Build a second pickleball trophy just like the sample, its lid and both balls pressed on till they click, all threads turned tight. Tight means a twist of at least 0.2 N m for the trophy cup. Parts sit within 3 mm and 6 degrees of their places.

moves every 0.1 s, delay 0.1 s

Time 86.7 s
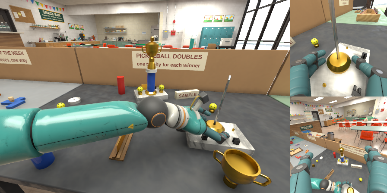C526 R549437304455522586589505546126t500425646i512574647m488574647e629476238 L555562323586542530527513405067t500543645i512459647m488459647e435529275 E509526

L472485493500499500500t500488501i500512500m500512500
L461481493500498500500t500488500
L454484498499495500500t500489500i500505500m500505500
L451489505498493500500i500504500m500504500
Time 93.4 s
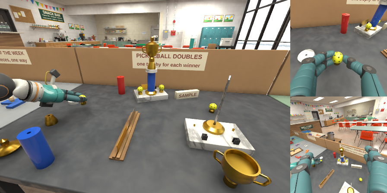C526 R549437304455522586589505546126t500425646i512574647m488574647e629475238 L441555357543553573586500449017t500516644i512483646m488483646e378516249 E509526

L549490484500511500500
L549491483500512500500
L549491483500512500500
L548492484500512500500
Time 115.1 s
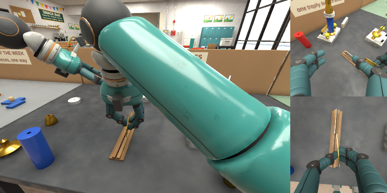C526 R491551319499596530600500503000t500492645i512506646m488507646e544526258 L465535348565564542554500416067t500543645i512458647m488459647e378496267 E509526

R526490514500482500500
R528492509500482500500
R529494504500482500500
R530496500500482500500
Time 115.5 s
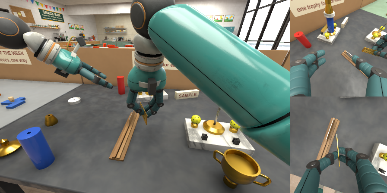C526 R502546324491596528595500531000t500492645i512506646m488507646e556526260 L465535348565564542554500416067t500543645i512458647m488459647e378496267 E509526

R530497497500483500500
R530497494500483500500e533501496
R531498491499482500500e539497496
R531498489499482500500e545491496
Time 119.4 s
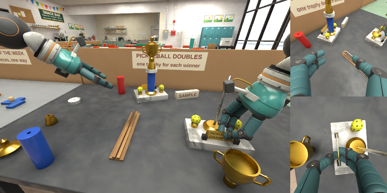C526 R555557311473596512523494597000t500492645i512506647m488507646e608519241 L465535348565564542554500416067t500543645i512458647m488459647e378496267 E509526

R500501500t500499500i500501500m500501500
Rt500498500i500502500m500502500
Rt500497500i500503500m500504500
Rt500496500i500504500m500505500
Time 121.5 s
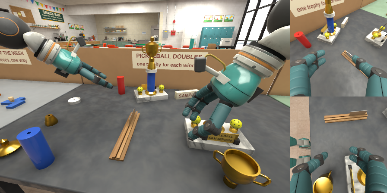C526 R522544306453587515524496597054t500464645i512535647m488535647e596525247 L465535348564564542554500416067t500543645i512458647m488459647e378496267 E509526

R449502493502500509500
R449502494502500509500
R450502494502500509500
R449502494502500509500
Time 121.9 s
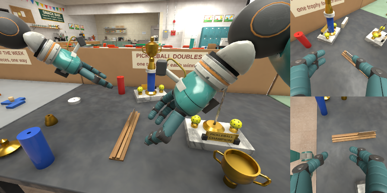C526 R499545303442579517524497597054t500464645i512535647m488535647e583531247 L465535348564564542554500416067t500543645i512458647m488459647e378496267 E509526

R449501494501500510500
R449502494501500510500
R449502494502500509500
R449502494502500509500
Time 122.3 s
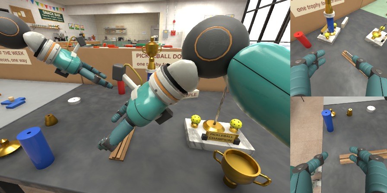C526 R476546300431570518524498597054t500464645i512535647m488535647e569536246 L465535348564564542554500416067t500543645i512458647m488459647e378496267 E509526

R451502494501500509500
R454501494501500509500
R459501495502500508500
R470501496501500506500
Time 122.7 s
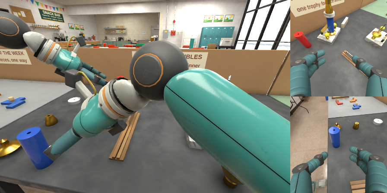C526 R454546297422559519524500597054t500464645i512535647m488535647e556539244 L465535348564564542554500416067t500543645i512458647m488459647e378496267 E509526

R480501497501500504500
R490501499
hold
hold
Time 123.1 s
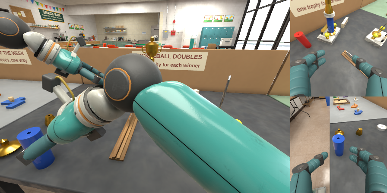C526 R450546297420557520524500597054t500464645i512535647m488535647e553539243 L465535348565564542554500416067t500543645i512458647m488459647e378496267 E509526

hold
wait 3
R495504502
R489509503
R483513504
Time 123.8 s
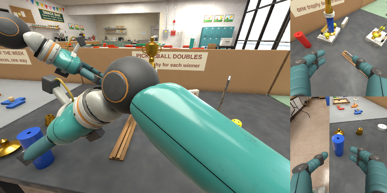C526 R448548298420557520524500597054t500464645i512535647m488535647e551539243 L465535348564564542554500416067t500543645i512458647m488459647e378496267 E509526

R480515505
R481515505
R484514505t500504500i500496500m500496500
R487512504t500512500i500488500m500488500
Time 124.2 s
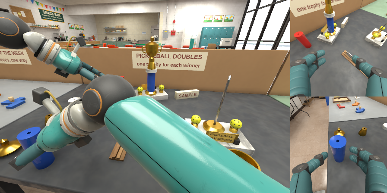C526 R440555300420557520524500597053t500465645i512535647m488535647e544538244 L465535348564564542554500416067t500543645i512458647m488459647e378496267 E509526

R490509502i500488500
R494505501t500502500i500498500m500498500
Rt500509497i500493498m500493498
Rt500516494i500487496m500488496
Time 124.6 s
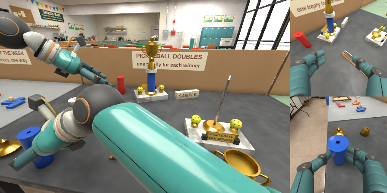C526 R437557301420557520524500597036t500473645i512527647m488526646e542537244 L465535348565564542554500416067t500543645i512458647m488459647e378496267 E509526

Rt500523492i500482495m500482495
Rt500520493i500483495m500485496
Ri500483495
R500498500t500517495i500485496m500488497
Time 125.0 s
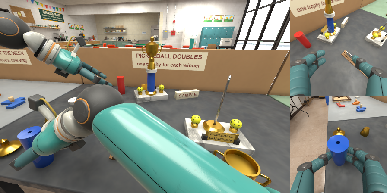C526 R437557301420557520524500597030t500477644i512525646m488523646e542537244 L465535348565564542554500416067t500543645i512458647m488459647e378496267 E509526

R500492500t500513496i500488497m500491498
R503484501500501500500
R514476503499503500500
R527471505499505500500
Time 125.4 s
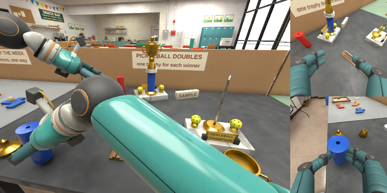C526 R439551301421557521526500597031t500476645i512525646m488523646e543537245 L465535348565564542554500416067t500543645i512458647m488459647e378496267 E509526

R538473507500506500500t500514495i500487496m500490497
R544477508500508500500t500516494i500485496m500488496
R546479509500508500500t500518493i500484495m500486496
R546480509500508500500t500519493i500483495e529502498
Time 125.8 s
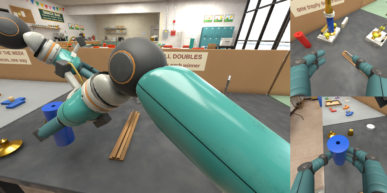C526 R458540305424557530537500593030t500476645i512525646m488523646e554539244 L465535348565564542554500416067t500543645i512458647m488459647e378496267 E509526

R546480509500509500500t500520493i500482495m500485496
R546480509500509500500
R545480509500508500500
R545480509500508500500
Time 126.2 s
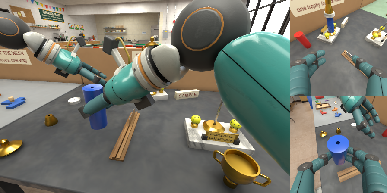C526 R481530309429557541550500587030t500476645i512524646m488523646e566539243 L465535348565564542554500416067t500543645i512458647m488459647e378496267 E509526

R546480509500508500500
R546480509500508500500
R546480509500508500500
R546480509500509500500
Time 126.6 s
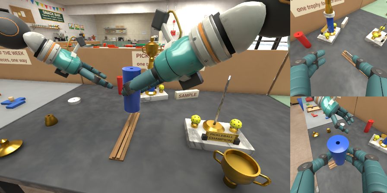C526 R499522313434557548559500581030t500476645i512524646m488522646e576538242 L465535348565564542554500416067t500543645i512458647m488459647e378496267 E509526

R546480509500509500500
R545480509500508499500
R546479510500508499500
R546479509500509500500
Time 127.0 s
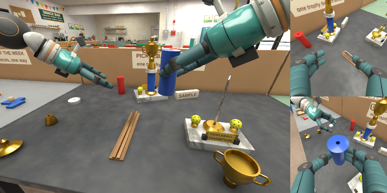C526 R520513317441557557569500572030t500476645i512524646m488522646e585534243 L465535348565564542554500416067t500543645i512458647m488459647e378496267 E509526

R546480509500509500500i500484495m500486496
R545480509500508500500
R544482509500508500500
R541485509500507500500
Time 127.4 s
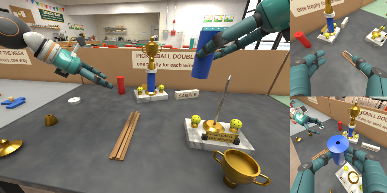C526 R543503322449557564579500562030t500476645i512524646m488523646e594529243 L465535348565564542554500416067t500543645i512458647m488459647e378496267 E509526

R536491507500505500500
R530498506500503500500t500516494i500486496m500488496
R522503504t500513496i500489497m500491497
R515503503
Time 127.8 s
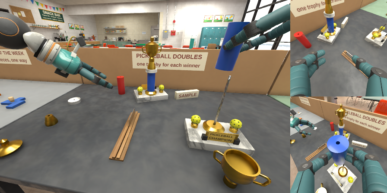C526 R554502324451557566581500559030t500476645i512524646m488523646e600527240 L465535348565564542554500416067t500543645i512458647m488459647e378496267 E509526

R508502502i500488497
Rt500514495
hold
hold
hold
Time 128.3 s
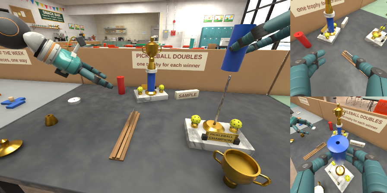C526 R556503324452557566581500559031t500476645i512525647m488523646e600527240 L465535348565564542554500416067t500543645i512458647m488459647e378496267 E509526

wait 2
R500504498499500499500
R501507496498500498500
R501508496498500498500
R500508498
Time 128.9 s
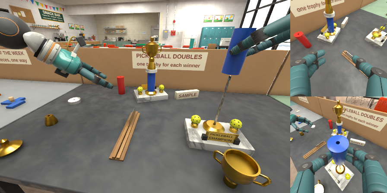C526 R556505323453560565581500559031t500476645i512525647m488523646e601527239 L465535348565564542554500416067t500543645i512458647m488459647e378496267 E509526

R500508499499500500500
R500506500
R500503500
hold
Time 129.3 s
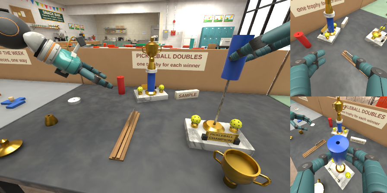C526 R556508323453560564581500559031t500476645i512525647m488523646e601528237 L465535348565564542554500416067t500543645i512458647m488459647e378496267 E509526

hold
R500504500
R500510500
R500519500
R500526500
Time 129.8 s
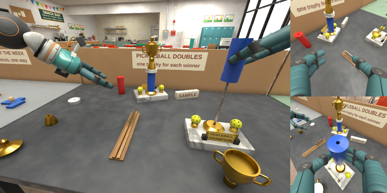C526 R556511323453560564581500559031t500476645i512525647m488523646e600530235 L465535348565564542554500416067t500543645i512458647m488459647e378496267 E509526

R500535500
R500540500
R500542499
R500542499
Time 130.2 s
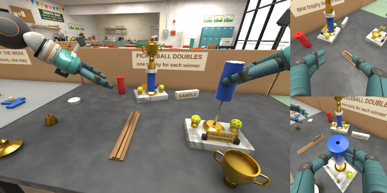C526 R556527323453560564581501559031t500476645i512525647m488523646e597537225 L465535348565564542554500416067t500543645i512458647m488459647e378496267 E509526

R500540499
R500536499
R500526500t500515495i500487496m500489497
R500516500t500512496i500489497m500491498
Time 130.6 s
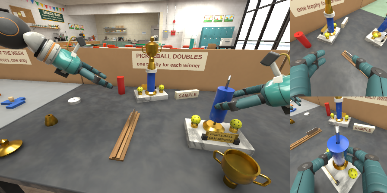C526 R556544323453560564581500559031t500476645i512525647m488523646e594541218 L465535348565564542554500416067t500543645i512458647m488459647e378496267 E509526

R500507499t500504499i500496499m500497499
Rt500499500i500501500m500501500
Rt500498500i500502500m500502500
Rt500497500i500503500m500503500
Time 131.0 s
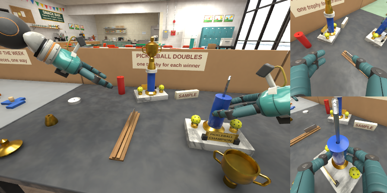C526 R556546323453560565581500559033t500475645i512526647m488524646e593542217 L465535348565564542554500416067t500543645i512458647m488459647e378496267 E509526

Rt500496500i500504500m500504500
Rt500494500i500506500m500507500
Rt500495500i500504500
Rt500496500
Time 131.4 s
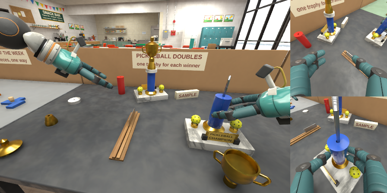C526 R556547323453560564581500559043t500470645i512531647m488529646e593542217 L465535348565564542554500416067t500543645i512458647m488459647e378496267 E509526

hold
hold
hold
R503495497 L494503502500499500500
R507490491 L486506505501496501500
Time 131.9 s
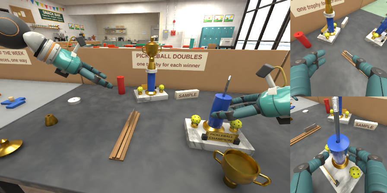C526 R557546322453560564581500559047t500467645i512532647m488532646e594541217 L464535348564564542555500416067t500543645i512458647m488459647e377496266 E509526

R513483483 L476510510502493501500
R518479475t500495500i500504500m500504500 L467514513503491500500
R522483468499500499500t500487500i500513500m500513500 L462516515503489500500
R525490465498501498500 L460517516503488501500
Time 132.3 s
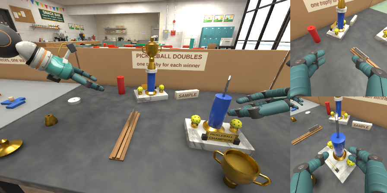C526 R564538312454561564581500559055t500463645i512535647m488535646e600539209 L451541353557563553565503424067t500543645i512458647m488459647e374496261 E509526

R525496467497501498500 L459517517504488501500
R522499470t500496500 L459518517504488501500
R515500478499500499500 L459518517504488501500
R510500487499500499500 L459518517504488501500
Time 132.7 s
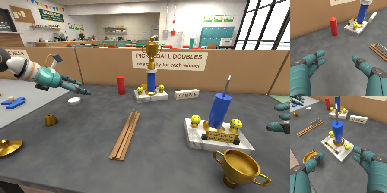C526 R574537299456564563582500558073t500454645i512544647m488544646e605537197 L432549361546560565578508438067t500543645i512458647m488459647e372499257 E509526

R504500495 L459517517503488501500
R501500499 L460517517503488501500
L463516516504489500500
L467515514503491500500
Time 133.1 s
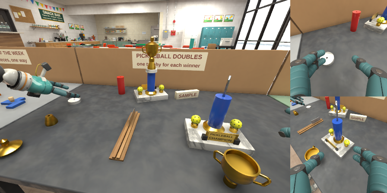C526 R575537297456564563582500558073t500454645i512545647m488544646e606536196 L415557369533557575587512453067t500543645i512458647m488459647e373503256 E509526

L476510509502493501500
L486506506501495501500
L493503503
hold
